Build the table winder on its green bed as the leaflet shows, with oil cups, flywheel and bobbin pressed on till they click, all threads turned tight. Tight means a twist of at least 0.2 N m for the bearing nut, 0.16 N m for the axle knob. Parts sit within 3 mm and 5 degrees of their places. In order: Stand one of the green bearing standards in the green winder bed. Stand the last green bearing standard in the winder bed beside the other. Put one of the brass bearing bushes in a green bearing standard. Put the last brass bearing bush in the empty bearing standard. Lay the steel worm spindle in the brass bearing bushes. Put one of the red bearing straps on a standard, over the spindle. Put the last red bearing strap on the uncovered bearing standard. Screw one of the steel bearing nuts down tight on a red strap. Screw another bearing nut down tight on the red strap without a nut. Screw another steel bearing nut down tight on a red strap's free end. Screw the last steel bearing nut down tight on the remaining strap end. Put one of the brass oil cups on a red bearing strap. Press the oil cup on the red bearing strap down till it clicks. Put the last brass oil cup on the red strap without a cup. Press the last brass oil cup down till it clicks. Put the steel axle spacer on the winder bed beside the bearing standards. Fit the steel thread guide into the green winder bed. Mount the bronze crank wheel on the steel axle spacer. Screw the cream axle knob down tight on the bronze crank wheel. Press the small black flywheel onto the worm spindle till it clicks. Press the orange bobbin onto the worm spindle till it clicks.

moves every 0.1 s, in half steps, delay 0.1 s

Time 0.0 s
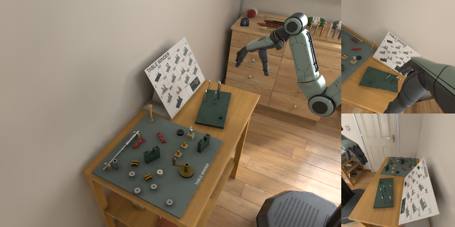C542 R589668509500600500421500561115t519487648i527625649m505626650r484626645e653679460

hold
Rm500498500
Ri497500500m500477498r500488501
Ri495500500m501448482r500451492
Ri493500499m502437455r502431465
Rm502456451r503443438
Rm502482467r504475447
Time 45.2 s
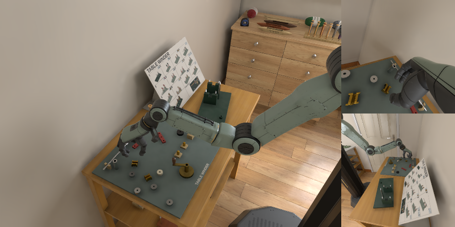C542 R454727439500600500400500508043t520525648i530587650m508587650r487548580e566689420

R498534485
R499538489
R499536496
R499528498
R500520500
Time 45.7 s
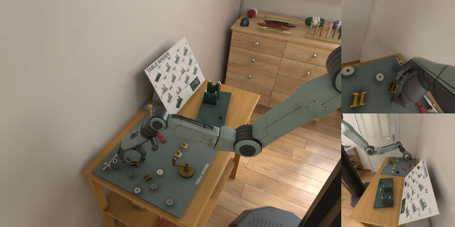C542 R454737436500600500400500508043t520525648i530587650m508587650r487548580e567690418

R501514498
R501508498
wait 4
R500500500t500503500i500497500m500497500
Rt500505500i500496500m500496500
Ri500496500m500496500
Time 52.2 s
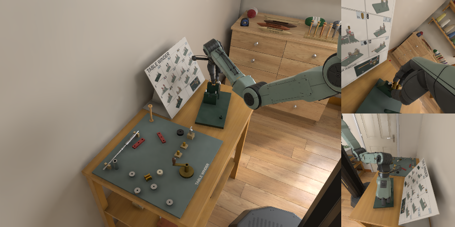C542 R558720564510598484531512594019t520536648i531574650m508574650r486552567e587676469

R496502499
R495502496
R495502496
R496502499
R499504498503500503500
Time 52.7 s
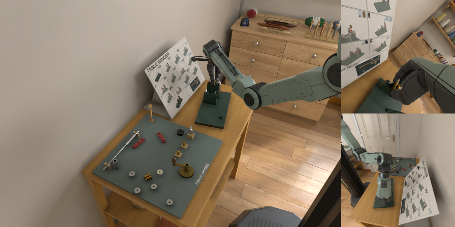C542 R557721563510598484531512594019t520536648i531574650m508574650r486552567e587676468

R499506496507500504500
R502508494512500508500t503516495i498491497
R502508494516500509500
R504510495516500509500
R504512495516500509500
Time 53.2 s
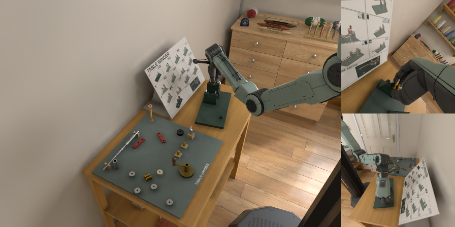C542 R558722563505600493531505595019t520536648i530574650m508574650r486552567e590682463

R504512495511500505500
R501510498
R500506500502500501500
hold
hold
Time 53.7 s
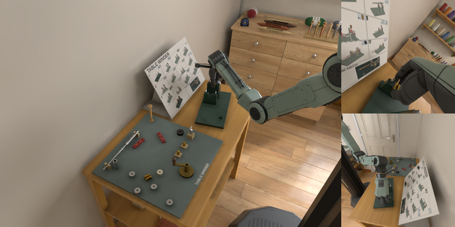C542 R558725563501600502531498595019t520536648i530574650m508574650r486552567e593687457

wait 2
R502500501t501511498i499494499m500495498
Rt500503500i500499500m500499500
Rt500499500i500501500m500501500
R500500500
Ri500501500m500501500
R500496500t500500499i500501500m500501500
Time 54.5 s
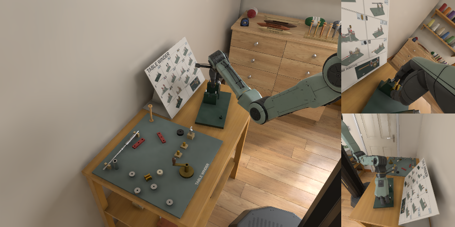C542 R558725563501600502531498595023t520533648i530576650m508575650r486552567e593687458

R500490500t500497500i500504500m500504500
R500482500t500494500i500507500m500507500r500498504
R500472500t499495500r500499506
R498464499t499498500m500504500r500499506
R498466499r500499507
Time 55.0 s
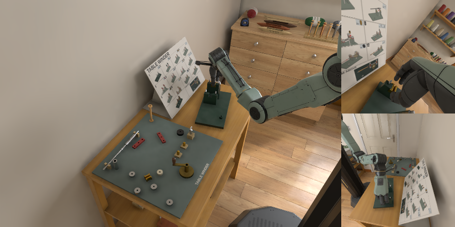C542 R558719563501600502531498595035t520528648i530583650m508582650r486550573e592686459

R498472499
R500484500r500499504
Rr500499502
hold
Rr500500501
R499498498i500499500m501499500
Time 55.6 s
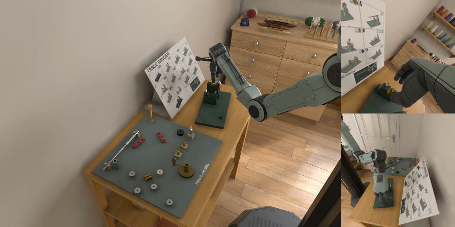C542 R558715563501600502531498595035t520528648i530583650m508583650r487548579e591685459

R490490483500494500500t500501500
R480480467500488500500t500507499i500496499m500497499r500500498
R470472450498482499500t500502500i501500500m500499500r500499500
R458468434498476499500t500503500i500498500m500498500r500500499
R448476417499468502500t500498501i500502501m500501501r500500501
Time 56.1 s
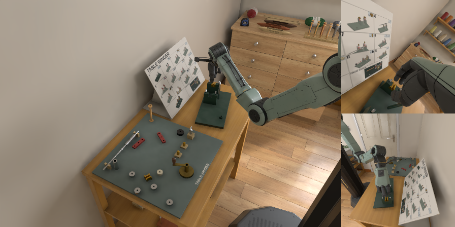C542 R551709552501600502518498598030t520532648i531581650m508581650r487548579e591688454

R441484405498460501500i500501500m500501500
R438498400498456499500
R437508399498452499500
R437514399498450499500
R439516404498450501500
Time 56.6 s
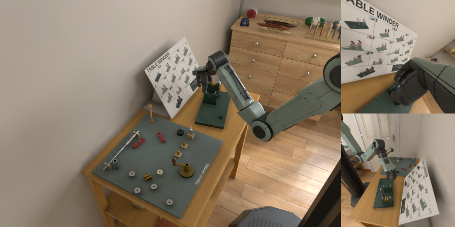C542 R534709525501600502475498597032t520531649i531582650m508582650r487548580e593696439

R441518407498450501500
R442518409498450501500
R444516412496450501500
R445516414496450501500
R445516414498450499500
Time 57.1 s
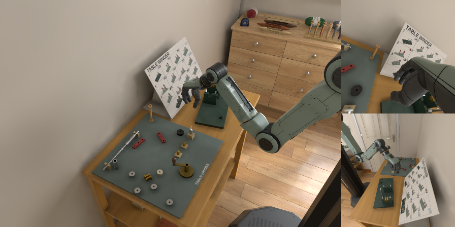C542 R520713502500600501437499578032t520531649i531582650m508582650r487548580e595700430

R445514414498450499500
R445514414498450501500
R445516414498450501500
R445518412498452501500
R444516412498452501500
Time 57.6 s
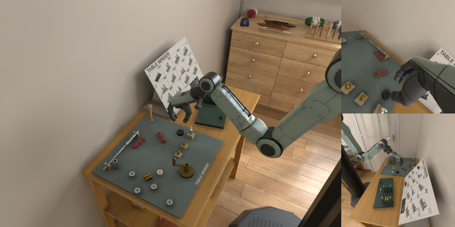C542 R505717478500600501408500540032t520531649i531582650m508582650r487548580e595701425

R444516410498450499500
R442516409498450499500
R439518404498450501500
R436516401498450501500
R436516401498454501500
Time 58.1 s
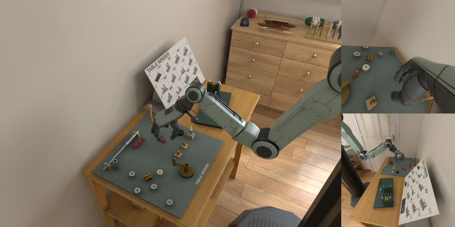C542 R489721452501600501400501493032t520531649i531582650m508582650r487548580e588699423

R437516404498456501500
R444516412498462499500
R451512422498470499500
R458510434498476501500
R465510445498482501500
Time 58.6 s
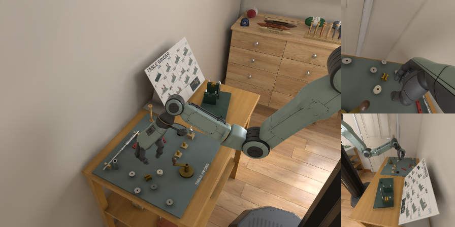C542 R473725428502600501409502458032t520531649i531582650m508582650r487548580e576695420

R474508458499488502500
R479504469499490502500
R490502485
hold
R500500500
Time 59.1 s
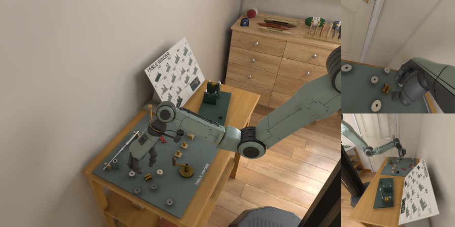C542 R468727420501600500414501450032t520531649i531582650m508582650r487548580e571692418

hold
hold
hold
R504512493
R510524486
R510532486499498502500
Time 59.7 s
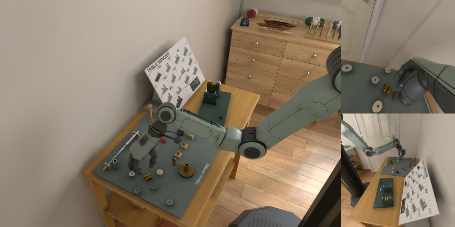C542 R469730418501600500413501450032t520531649i531582650m508582650r487548580e573693417

R507536491
R504536495
R502532499
R501522498
R501516498
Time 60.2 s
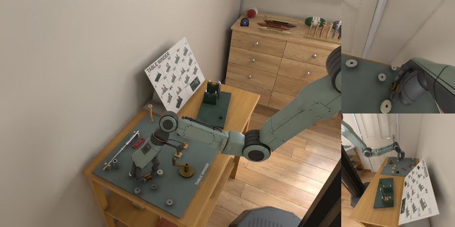C542 R470738417500600500414500449032t520531649i531582650m508582650r487548580e575695416

hold
R500502500
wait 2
Rt500502500i500499500m500499500
Rt500505500i500495500m500495500
Rt500505500
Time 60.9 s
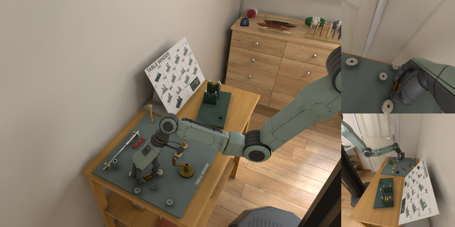C542 R470739417500600500414500449028t520533649i531580650m508580650r487548580e576695416

Rt500505500i500495500m500495500
Rt500504500i500495500m500495500
Rt500501500i500499500m500499500
Rt500507498i499497499m500498499r500500499
Rt501514496i499495498m499495497r500500496
R500498500t502518494i499492497m499492496
R500484500r500500496
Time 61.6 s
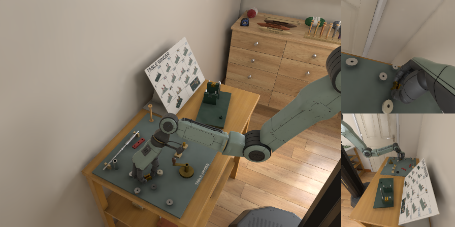C542 R470739417500600500414500449020t520537649i531576650m508576649r487548577e576695416

R503468505t501517495i499491497m500492497r500500497
R513456520500502500500r500500497
R525452538500508500500r500501497
R541456563502522499500
R554464581503534497500t502517495i499491498r500501497
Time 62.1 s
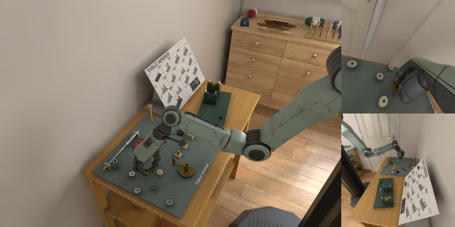C542 R473729423499600500411499454019t519537648i531576649m508576649r487549572e579696418

R560470589503542497500
R560476591503546497500r500501497
R556478588503548497500
R554478583504550495500
R551480578505550495500r500501499
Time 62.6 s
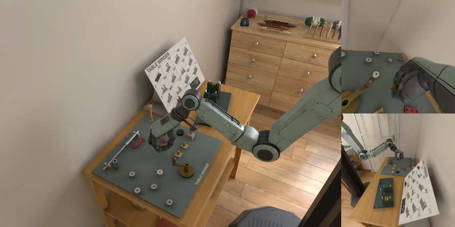C542 R490722447502600502400502495019t519537648i531576650m508576649r487550568e590700420

R549480578505548495500
R548482575504548495500
R546482575504548495500
R546482575504550495500
R546482573502550494500
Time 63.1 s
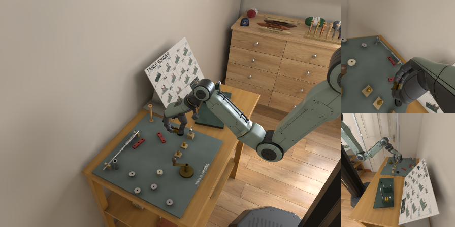C542 R502717467506600503407505536019t520537648i531576650m508576649r486551567e593701421

R547484571502548494500
R545486571502548494500
R542486572502548494500
R544488572502548494500
R546488575502548494500
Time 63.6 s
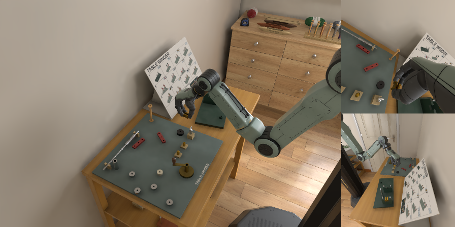C542 R517712488511599498437508577019t520537648i531576650m508576649r486551567e591699427

R548488575500550494500
R549490578500550494500
R550490580500548494500
R552488583499548496500
R555486586499548496500
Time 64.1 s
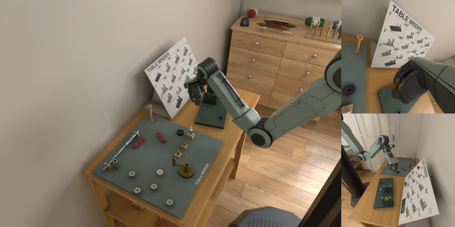C542 R531709509513599491480511597019t520537648i531576650m508576649r486551567e586694438

R556488588499548496500
R556492590499544496500
R554500583499538496500
R548510574499532498500
R535526555501524498500
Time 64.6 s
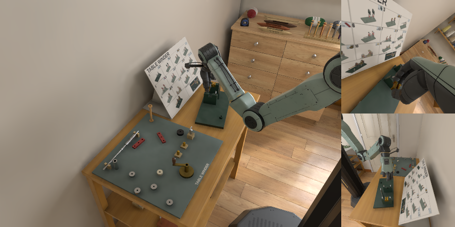C542 R546708533510598483521514597019t520537648i531576650m508576649r486551567e585686453

R523540536501516498500
R512540518502508499500
R504532507
R501518502
R500506500500500500500
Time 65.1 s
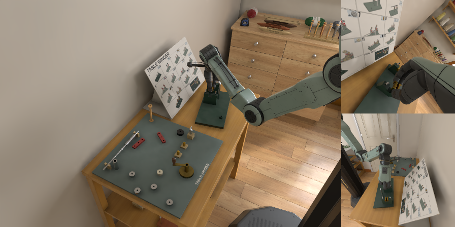C542 R550717540509598482531514594019t520537648i531576650m508576649r486551567e586686454

hold
hold
hold
R500504500502500501500
R498508499
R499510498502502501500
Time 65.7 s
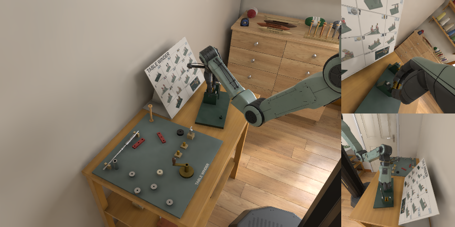C542 R550718540509598483531513594019t520537648i531576650m508576649r486551567e587687454

R501508498
R501508498
R500508500
R500508500
R500504500
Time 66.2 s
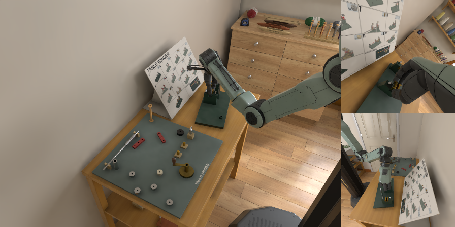C542 R550720540509598484532513594019t520537648i531576650m508576649r486551567e587687453

R498502499
R495500496
R493500496
R494502498
R498504499502500501500t503517496i498490497
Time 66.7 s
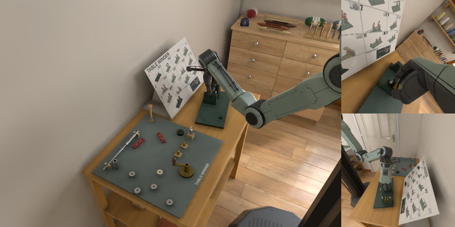C542 R549721539509598484532513594019t519538648i531576650m508576649r487551567e587687453

R499506496507500504500
R501508496511500505500
R502508494514500508500
R504510495516500509500
R504510495516500509500
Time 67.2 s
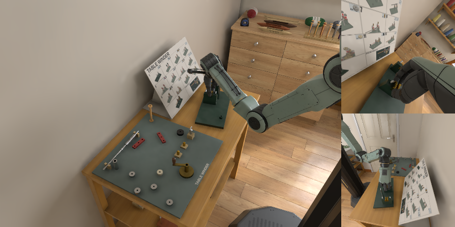C542 R550722539505599491532507595019t519538649i530575650m508576649r486551567e589691448

R503510497514500508500
R501510498
R500508500
R502504501
hold
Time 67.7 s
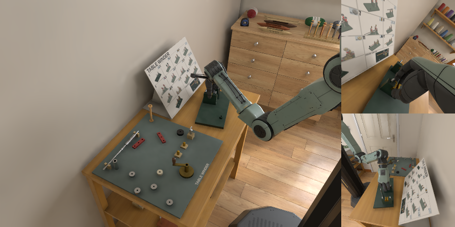C542 R550725538500600501531499595019t520537649i530575650m508576649r486551567e593695442

hold
Rt502510497i499494498m500495499
R500498500t500502500i500499500m500499500
Rt500499500i500501500m500501500
hold
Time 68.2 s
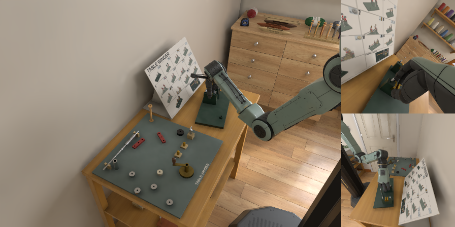C542 R550725539500600501531499595021t520536649i531576650m509576650r486551567e594695442

R500498500t500500499i500501500m500501500
R500496500t500499500i500501500m500501500
R500490500t500496500i500504500m500504500
R498484499t500492500i500506500m500507500r500498505
R498474499t500495500m500505500r500497507
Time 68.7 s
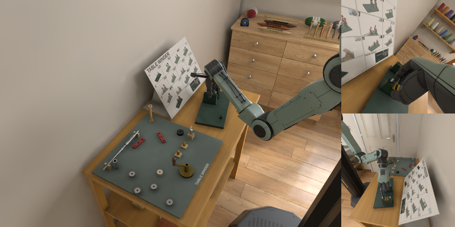C542 R550723538500600501532499595031t520531649i531581650m509581650r487551568e593695443

R500464500i500502500r500498509
R500464500r500499507
R500472500
R501486498r500500502
R500496500r500500501
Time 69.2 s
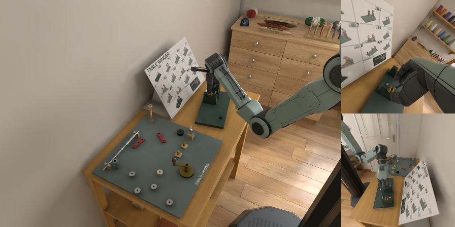C542 R550715538500600501532499595036t520529649i531583650m509583650r487548578e592693445

Rr500500501
hold
R499498498500498500500t500503500i500497500m500498500
R486488490500496500500t500504499i500498499
R472476482500492500500t500509498i500496499m499496499r500500498
R454468471498486499500t500502500i500499500m500499500r500500501
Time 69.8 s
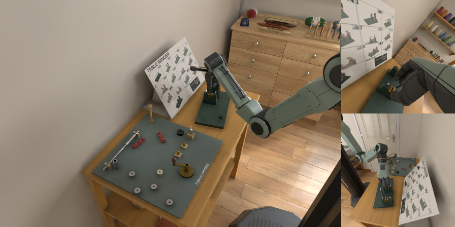C542 R548713537500600501529499596030t520532649i531581650m508582650r487548579e591693445

R440466461496482501500t500498500r500500501
R423472450496476501500t500496501
R408482441496468501500i500501500
R402496435494464500500
R398504432492462500500
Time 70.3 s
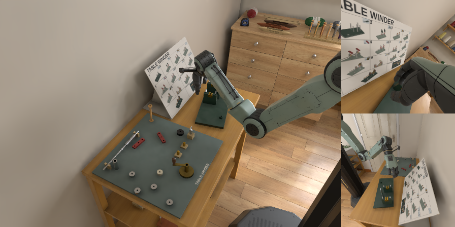C542 R524706522500600497502503600030t520531649i531581650m508581650r487548580e582691442

R398510432492458500500
R398510432492456500500
R398510434492456500500
R396510434494456500500
R396512434494456500500
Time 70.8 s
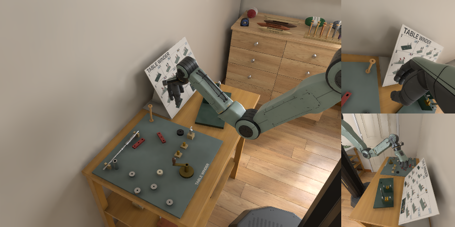C542 R496709503505599491462510592031t520531649i531581650m508581650r487548580e572687438

R396514432492456500500
R398520434492458498500
R400528435494460498500
R403532438496462499500
R408534441496466499500
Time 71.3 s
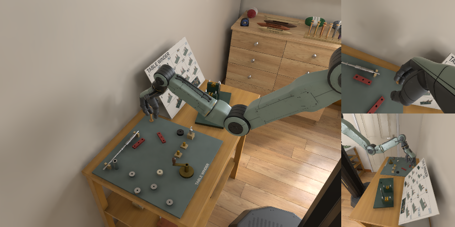C542 R468716484513598489430517569030t520531649i531581650m509581650r487548580e559678436

R419534447496472499500
R430532454498476501500
R442528463498482501500
R452522470498486501500
R463516477499490502500
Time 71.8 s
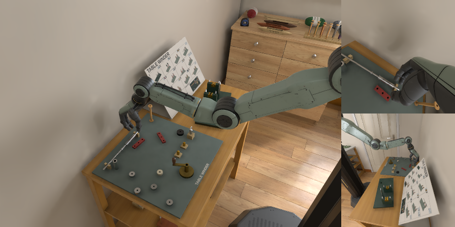C542 R449724472518598489417521551030t520531649i531581650m509581650r487548580e546667435

R473512484499494502500
R486508492
hold
hold
hold
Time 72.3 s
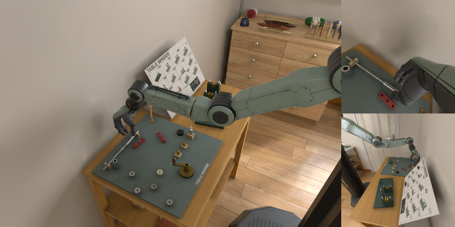C542 R446725469518598489415521549030t520531649i531581650m509581650r487548580e544663434

hold
hold
R499500502
hold
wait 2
R496512493
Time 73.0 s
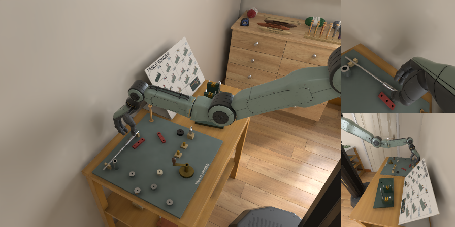C542 R446725470518598489415521549030t520531649i531581650m509581650r487548580e544664434

R491524487
R491532487502500499500
R492536490
R496536493
R499530498
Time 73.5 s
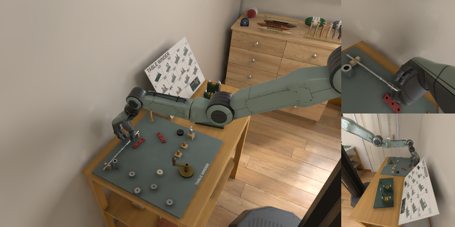C542 R444733467519598490416521549030t520531649i531581650m509581650r487548580e542661433

R500522500
R500514500
R500508500
hold
hold
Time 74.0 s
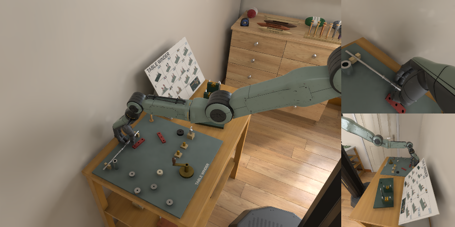C542 R444738467518598490416521549030t520531649i531581650m509581650r487548580e541660433

hold
Rt500504500i500497500m500497500
Rt500506500i500496500m500495500
Ri500495500m500495500
Rt500505500i500495500m500495500
Rt500504500i500495500m500495500
